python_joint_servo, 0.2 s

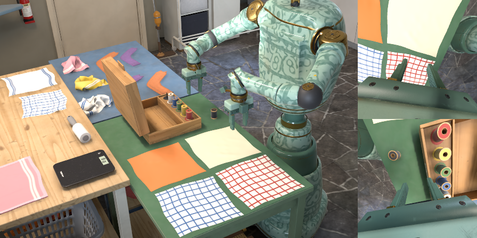R joints 38 49 -41 117 105 -129 4, 400 -272 935, 2 0 -100, 100 0 2, 50. L joints 79 37 -87 110 111 -108 18, 418 142 969, -1 0 -100, -100 -1 1, 51. Torso joints 381. Base. Camera 1296 1447 1966, -36 -77 -52, -89 45 -5
right.servo_j([0.657, 0.860, -0.715, 2.037, 1.830, -2.257, 0.077])
right.gripper.move(0.050)
left.servo_j([1.384, 0.654, -1.511, 1.926, 1.940, -1.881, 0.308])
left.gripper.move(0.051)
torso.move(0.381)
base.move(0.000, 0.000, 0.000)

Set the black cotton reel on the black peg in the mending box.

right.servo_j([0.677, 0.850, -0.803, 2.146, 1.847, -2.276, 0.235])
